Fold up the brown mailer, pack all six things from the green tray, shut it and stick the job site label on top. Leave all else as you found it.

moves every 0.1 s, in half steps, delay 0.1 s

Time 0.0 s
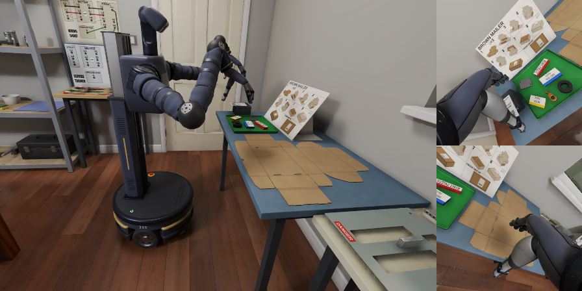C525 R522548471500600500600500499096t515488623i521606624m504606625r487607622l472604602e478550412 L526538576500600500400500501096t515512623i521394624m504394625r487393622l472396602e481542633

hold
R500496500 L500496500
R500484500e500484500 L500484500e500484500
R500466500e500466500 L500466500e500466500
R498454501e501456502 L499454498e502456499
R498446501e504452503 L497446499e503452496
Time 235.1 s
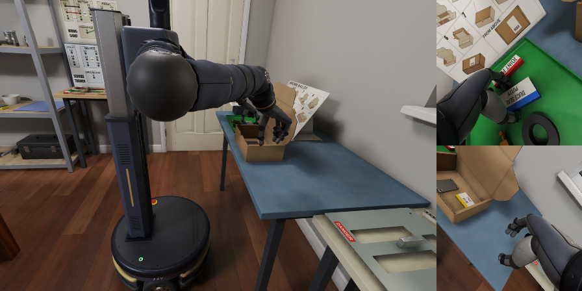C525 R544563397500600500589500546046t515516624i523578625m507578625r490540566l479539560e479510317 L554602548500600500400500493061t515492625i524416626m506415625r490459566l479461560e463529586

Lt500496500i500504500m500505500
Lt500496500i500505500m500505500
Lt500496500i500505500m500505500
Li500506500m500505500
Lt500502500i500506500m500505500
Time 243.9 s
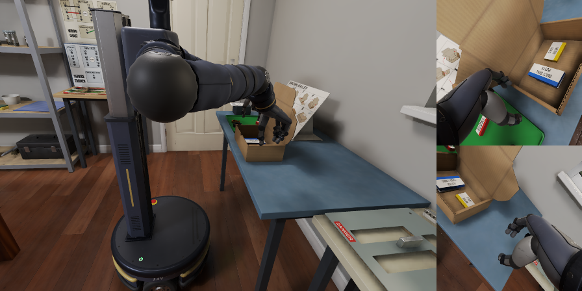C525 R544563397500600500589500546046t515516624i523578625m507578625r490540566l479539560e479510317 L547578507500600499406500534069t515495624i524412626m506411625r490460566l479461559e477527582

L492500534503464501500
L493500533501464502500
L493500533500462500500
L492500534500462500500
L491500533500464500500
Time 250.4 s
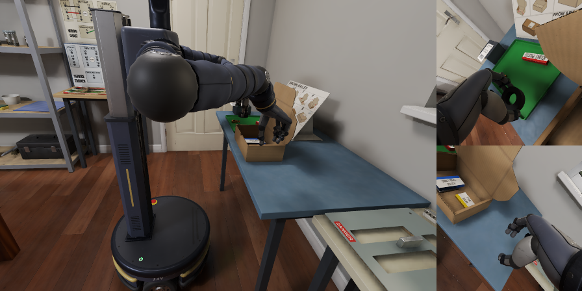C525 R544563397500600500589500546046t515516624i523578625m507578625r490540566l479539560e479510317 L539578516500600501474501404049t515486624i524422625m506423625r490458556l478458551e504519564

L517500395498510501500e568450403
L517500395498510501500e560444398
L518500396500510500500e549444391
L516512404499510498500e536460400
L513528420497508499500e524494416
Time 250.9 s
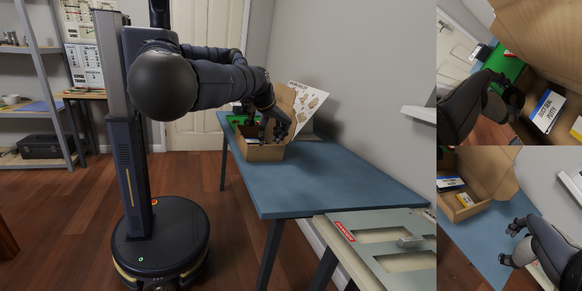C525 R544563397499600500589500546046t515516624i523578625m507578625r490540566l479539560e479510317 L543578487500600501465501406049t516486624i524422625m506423625r490457556l478458551e521506536

L508554452498504501500
L503574485
L500566500e500550496
L499544503e497540504
L498522501e498520501
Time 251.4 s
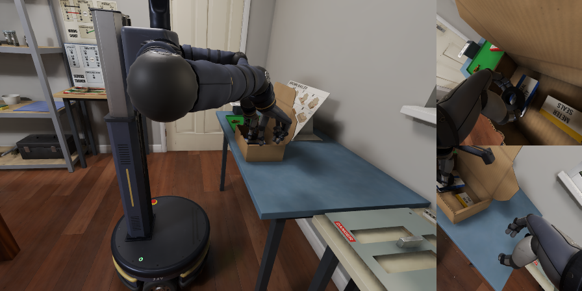C525 R544563397499600500589500546046t515516624i523578625m507578625r490540566l479539560e479510317 L545594475499600501461500408049t516486624i524422625m506423625r490457556l478458551e524515523

hold
L500500500
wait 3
Lt500490499i500505499m500505499
Lt500499500i500501500m500501500
Lt500501500i500499500m500499500
Lt500502500i500497500m500497500
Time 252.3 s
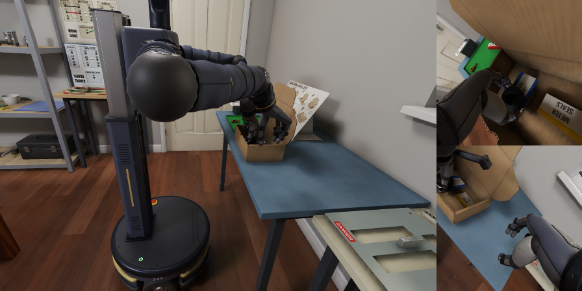C525 R544563397500600500589500546046t515516624i523578625m507578625r490540566l479539560e479510317 L545595475500600500461500408051t515488624i524421625m506422625r490457556l478458551e524516523

Lt500503500i500496500m500496500
Lt500504500i500495500m500494500r500501502l500501501
Lt500503500r500501504l500502503
Lt500501500l501502506
Lr500501506l500501503
Lt500499500l500500502
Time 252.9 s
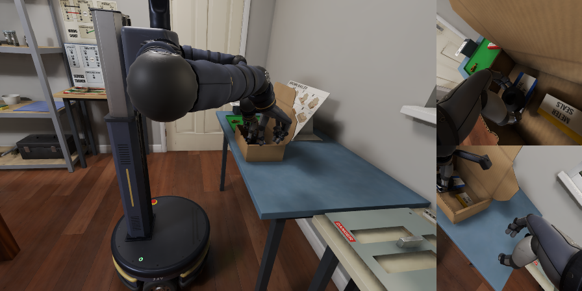C525 R544563397500600500589500546046t515516624i523578625m507578625r490540566l479539560e479510317 L545595475500600500461500408061t515492624i524416625m506416625r490459559l478460554e524516523

L500488500r500500503l500500502
L500464500r500500502
L498440508r500500502
L495420521500496500500l500500502
L492428543500492500500r500500502e488448545
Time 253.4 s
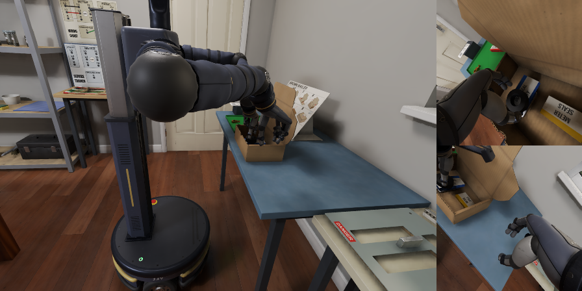C525 R544563397500600500589500546046t515516624i523578625m507578625r490540566l479539560e479510317 L545588476500600500461500408060t515491624i524416625m506416625r490459564l478460557e524512525

L487460576500486500500e480440559
L482486599500482500500l501501501e471458576
L480496605500482500500e464478584
L480500605501482502500
L482500604501480502500
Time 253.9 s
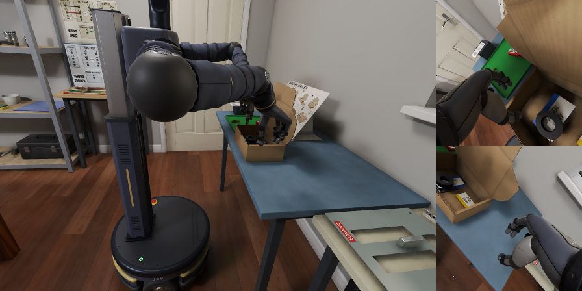C525 R544563397500600500589500546046t515516624i523578625m507578625r490540566l479539560e479510317 L541578497500600500473500404060t515491624i524416625m506416625r490459566l479461559e518500543

L482500604502480499500
L483500605502480499500e441492576
L485498604500480500500e437492572
L486498604501482502500e433496569
L486498604501482502500e433500560
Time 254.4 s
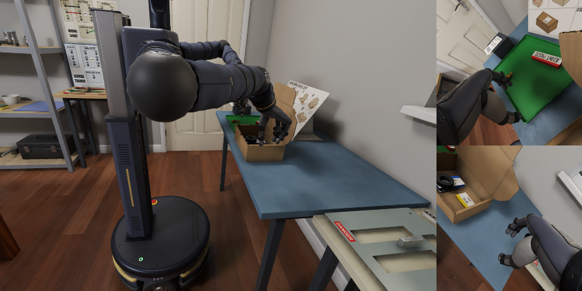C525 R544563397499600500589500546046t515516624i523578625m507578625r490540566l479539560e479510317 L537578525500600500492500400060t515491624i524416625m506416625r490459566l479461560e502499565

L487500605502480499500e427510559
L489500604502480499500e430512550
L489500604500480500500e432508542
L490498585500484500500e446504530
L495500544
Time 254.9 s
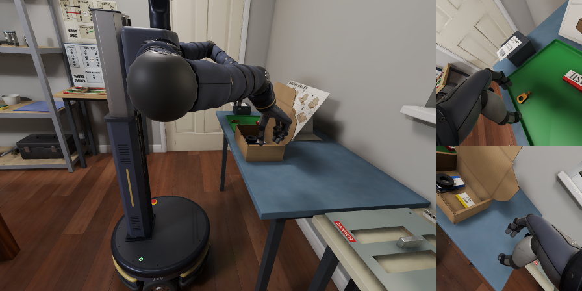C525 R544563397500600500589500546046t515516624i523578625m507578625r490540566l479539560e479510317 L534578554500600500510500401060t515491624i524416625m506416625r490459566l479461560e483500581

hold
hold
hold
hold
L495522498500504500500t500497500i500503500m500503500
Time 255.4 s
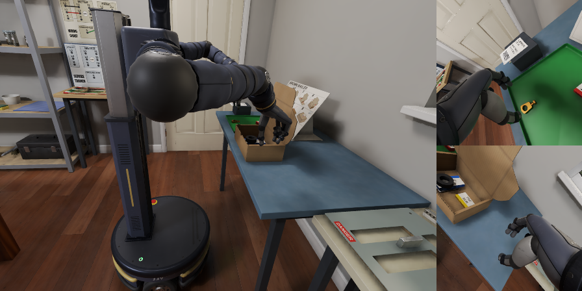C525 R544563397500600500589500546046t515516624i523578625m507578625r490540566l479539560e479510317 L533578560500600500513500401060t515491624i524416625m506415625r490459566l479461560e480501582

L491544496500508500500t500495500i500505500m500505500
L490552494500510500500
L489552497500510500500t500496500i500505500m500505500
L489550497500508500500t500496500i500504500m500504500
L491548496500506500500t500501500i499500500m501500500e504530500
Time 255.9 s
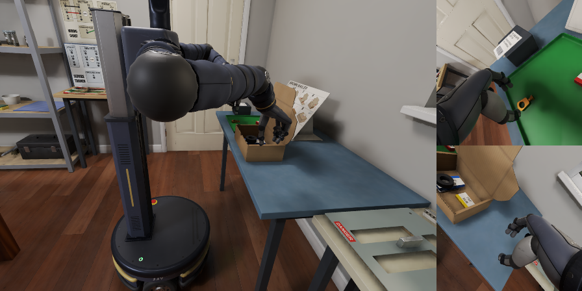C525 R544563397500600500589500546046t515516624i523578625m507578625r490540566l479539560e479510317 L531588559500600500507501400051t515486625i524421625m506421625r490459566l479461560e480505582

L496542497500504500500t500495500i499502500m500502500r500500499e502526499
L500536500t499498500i500501500m500501500r500501500
L500532500t500494500i500503500m500503500r500500499
L497530499t499500500i501500500m500501500r500501500
L500518500r499500500e498514501
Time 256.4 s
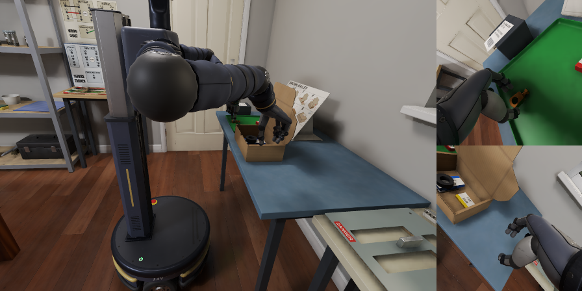C525 R544563397500600500589500546046t515516624i523578625m507578625r490540566l479539560e479510317 L530599559499600500503501400043t515482625i524424625m506424625r490460566l479461559e482511581

Lr500500501
Lt500501500
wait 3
Lr500500499
L502500499
hold
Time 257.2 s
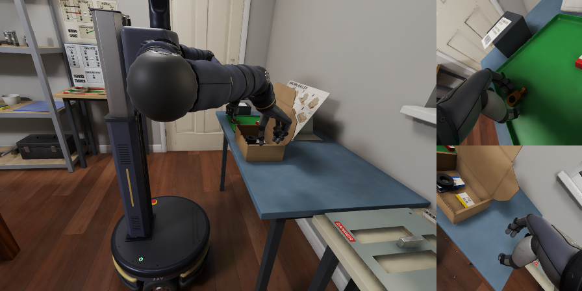C525 R544563397500600500589500546046t515516624i523578625m507578625r490540566l479539560e479510317 L530602559500600500503500400044t515483625i524423625m506424625r490460566l479461560e482513581

hold
hold
Lt500494500i500505500m500505500
hold
Li499505500m500505500
Lt500495500i499505500m500505500
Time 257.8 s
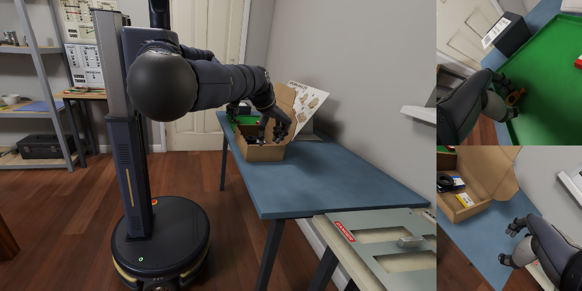C525 R544563397500600500589500546046t515516624i523578625m507578625r490540566l479539560e479510317 L530602558500600500504500400037t515479625i524427625m506428625r490460566l479461560e482513581

Lt500495500i500505500m500505500
Lt500495500i500505500m500505500
Lt500495500i500505500m500505500
Lt500495500i500505500m500505500
Lt500495500i500505500m500505500
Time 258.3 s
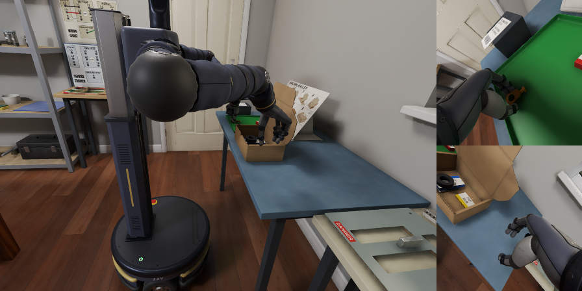C525 R544563397500600500589500546046t515516624i523578625m507578625r490540566l479539560e479510317 L530602558500600500504500400022t515472625i524435626m506436625r490460566l479461560e482513581

Lt500500499i500501500m500505500
Lt501494498i499503499m500502499
L500500500t501487496i499506498m500504498r500500498l500499498
Lt502480494i499508497m500506496r500500497l501500497
Li499509497
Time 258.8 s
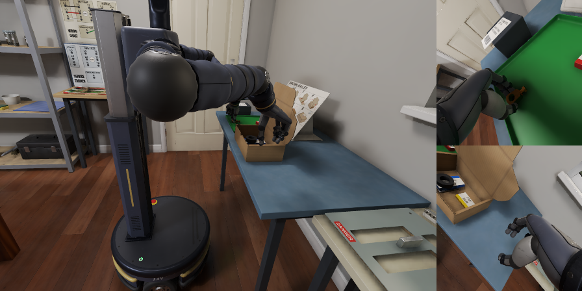C525 R544563397500600500589500546046t515516624i523578625m507578625r490540566l479539560e479510317 L530602558500600500504500400019t515471624i523436626m506438625r490460565l479461559e482513581

Lr500500497l501500498
Lm499507497r500500497l500500498
Ll500500498
Lr500500497l500500498
hold
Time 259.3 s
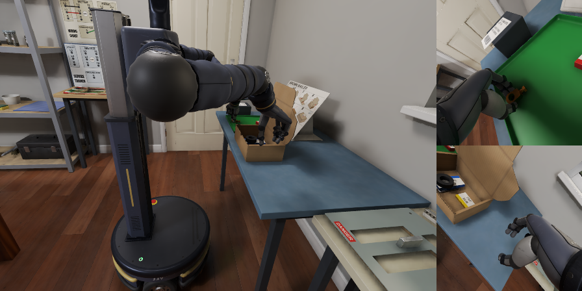C525 R544563397500600500589500546046t515516624i523578625m507578625r490540566l479539560e479510317 L530602558500600500504500400017t515470624i524436625m506439625r490460561l479461555e482513581

L500486500r500499497l500499498
L500462500
L501432497
L500408496500502500500t502483495r499499498l500499498
L505408477500510500500
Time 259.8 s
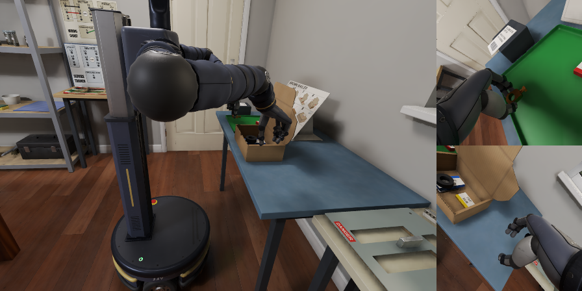C525 R544563397500600500589500546046t515516624i523578625m507578625r490540566l479539560e479510317 L530591558500600500503500400017t515470624i524436625m506439625r490459558l479460553e480510583

L512428448500522500500e516468491
L519456423500532500500r500498499l500499499e542474477
L522482412500536500500
L523496410500536500500
L523500410500536500500
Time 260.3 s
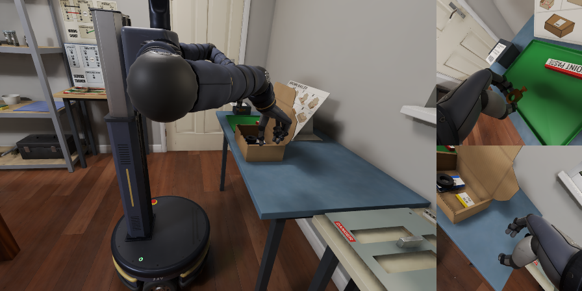C525 R544563397499600500589500546046t515516624i523578625m507578625r490540566l479539560e479510317 L534577540500600501478501402017t515470624i524436625m506439625r490457556l478458551e485504580

L523502410500536500500e562496454
L522500408500538500500e560492451
L522498408500538500500e556492448
L521500410498536501500
L521500410498536501500
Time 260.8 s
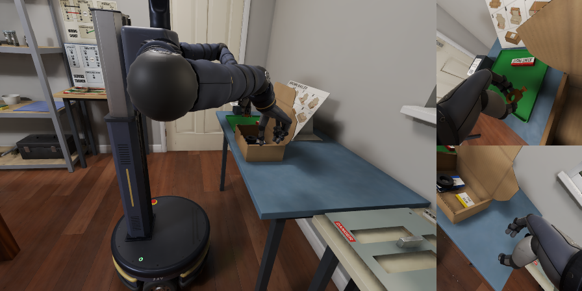C525 R544563397500600500589500546046t515516624i523578625m507578625r490540566l479539560e479510317 L541578513500600501443501418017t515470624i524436625m506439625r490457556l478458550e505503564

L523500410499538498500
L523500410499538498500e541498443
L521500410500536500500e538494445
L523500410500536500500e535494444
L523500410498538501500e530500442
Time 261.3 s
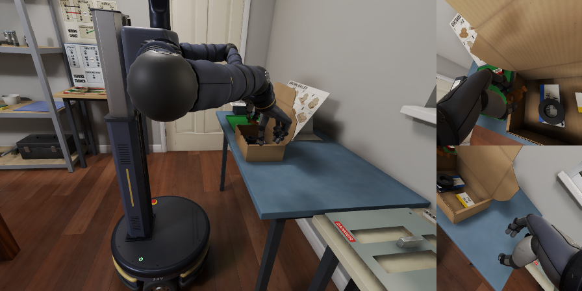C525 R544563397500600500589500546046t515516624i523578625m507578625r490540566l479539560e479510317 L547578490500600501420501440017t515470624i524436625m506439625r490457556l478458550e514502551

L521500410498538501500e526500444
L521498410499536498500e524502448
L523498410499536498500e523500442
L521502410498538501500e518502446
L518514421498534501500e515512453
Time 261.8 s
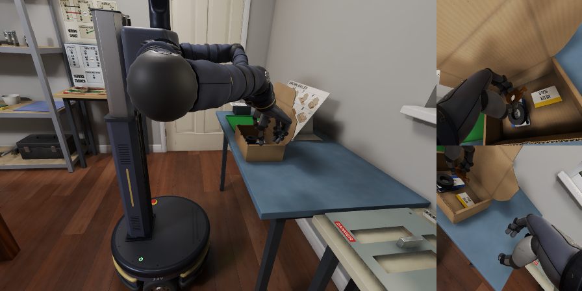C525 R544563397500600500589500546046t515516624i523578625m507578625r490540566l479539560e479510317 L553578465500600501404500472017t515470624i524436625m506439625r490457556l478458550e521502535

L515538441499524498500e513528461
L510564465499514498500e510542469
L504582486e505550479
L500576500e501548493
L499554503t501483495i498510497m500506498e499534498
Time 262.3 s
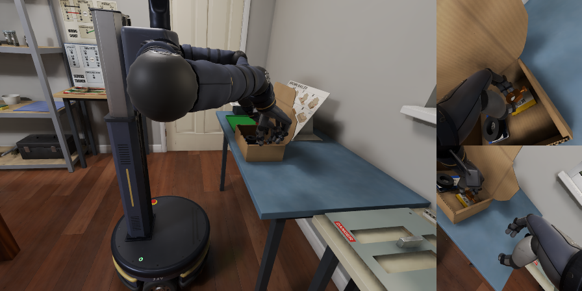C525 R544563397500600500589500546046t515516624i523578625m507578625r490540566l479539560e479510317 L556594454500600501401500487017t515470624i524436625m506439625r490457556l478458550e524513524

L499532503e499520498
L499512503
L498502501
hold
hold
hold
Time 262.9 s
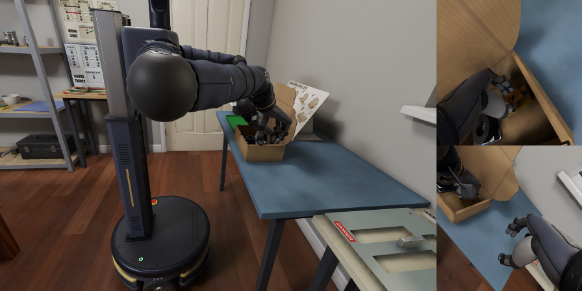C525 R544563397500600500589500546046t515516624i523578625m507578625r490540566l479539560e479510317 L555599454500600501401500487017t514469624i523436625m506438625r490457556l478458550e524516524

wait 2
L498500501
hold
L500500500500502500500
hold
Lt502488497i499508498m500505498
Lt501496499i500503499m500502499
Lt500501500i500499500m500499500
Lt500502500i500498500m500498500
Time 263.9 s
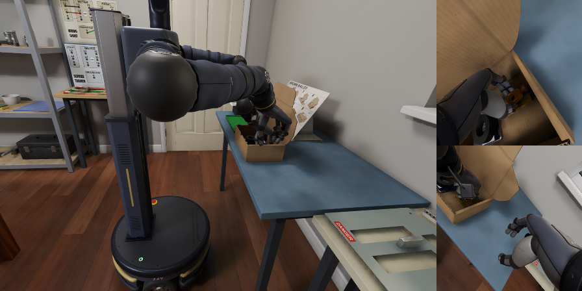C525 R544563397500600500589500546046t515516624i523578625m507578625r490540566l479539560e479510317 L555599454500600501401500488018t514470624i524436625m506438625r490457556l478458550e524516524

Lt500503500i500496500m500496500
Lt500504500i500496500m500495500
Lt500510500i500490500m500488500r500502504l500502504
Lr500501504l500501503
Lr500502507l501502506
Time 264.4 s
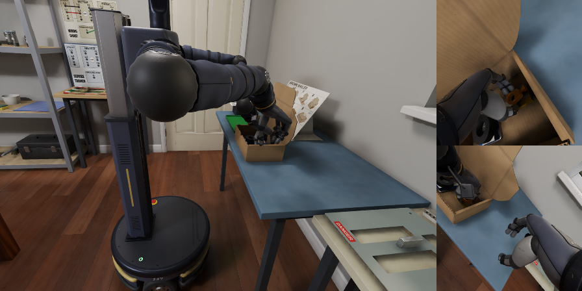C525 R544563397500600500589500546046t515516624i523578625m507578625r490540566l479539560e479510317 L555599454500600501401500488038t514480624i524426625m506427625r490459559l478460553e524516524

Lt501503500l501501502
Lr500500504l501502503
Lr500500502l501501503
Lr500500502
Lr500500502
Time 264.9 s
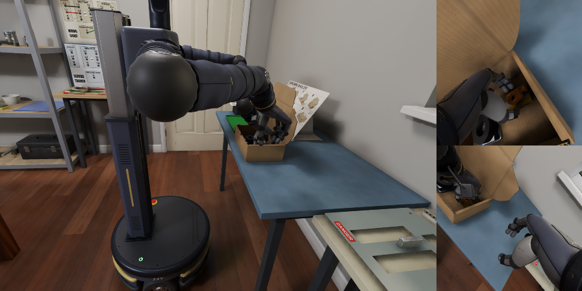C525 R544563397500600500589500546046t515516624i523578625m507578625r490540566l479539560e479510317 L555599454500600501401500488043t515483624i524424625m506424625r490459564l479461558e524516524

L498496501r500500502l500500501
L498478501
L500452500r500501501
L499426503e501452513
L497412511500498500500e495442521
